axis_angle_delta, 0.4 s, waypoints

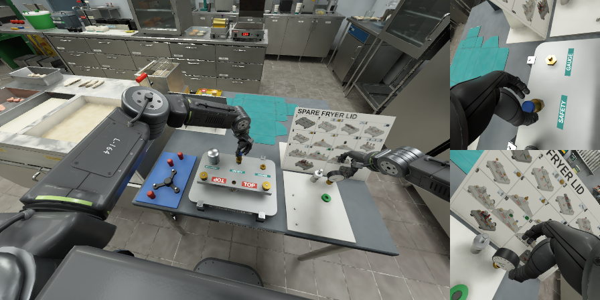R 553 -402 930, 0 0 -100, 100 1 0, 61, tips 12 3 104, 20 76 105, 5 76 105, -8 33 56, -18 33 50. L 569 17 913, -28 24 -93, -71 60 37, 37, tips 13 -14 105, 20 -64 105, 5 -63 105, -8 -34 55, -18 -33 49. Base. Camera 131 12 1438, 64 12 -76, 18 -98 0

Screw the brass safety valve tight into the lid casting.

right position: 0.0 0.0 0.0; thumb: 0.0 0.0 0.0; index: 0.0 0.0 0.0; middle: 0.0 0.0 0.0; ring: 0.0 0.0 0.0; little: 0.0 0.0 0.0
left position: 1.3 -0.1 -0.1; gripper: 2.6; thumb: 0.0 -0.2 -0.1; index: 0.0 0.1 0.0; middle: 0.0 0.0 0.0; ring: 0.0 0.0 -0.1; little: 0.0 0.0 0.0
base: 0.0 0.0 0.0
